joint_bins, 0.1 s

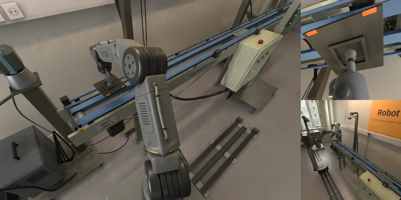R joints 27 39 28 79 -19 67 3, 609 -82 100, 0 0 -100, 0 100 0, 0. Torso joints 486. Base. Head -38 48. Camera 2 104 630, 53 -41 -74, -62 -79 0

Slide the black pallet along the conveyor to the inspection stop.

128 128 128 128 128 128 128 0 128 128 120 128 128 128
